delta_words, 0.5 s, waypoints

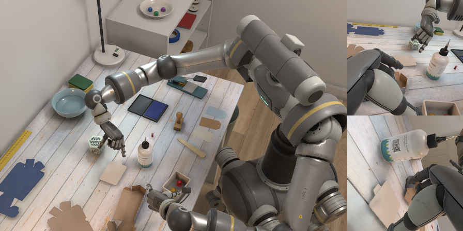R -172 1224 922, -18 87 -47, 93 -1 -36, 61, tips 13 -11 103, 13 89 104, 5 37 62, -8 34 56, -18 33 50. L 18 1156 716, 23 64 73, 96 -1 -29, 61, tips 13 11 103, 13 -89 104, 5 -37 63, -9 -34 56, -18 -33 51. Camera 1297, 4 74 67, 100 -5 0

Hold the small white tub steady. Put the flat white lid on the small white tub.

R right 0 open 1t500500500i501500500m500500500r500500500l500500500 L right 8 down 63 away 34 cw 18 tipleft 1 close 1t500500500i500500500m500500500r500500500l501500501
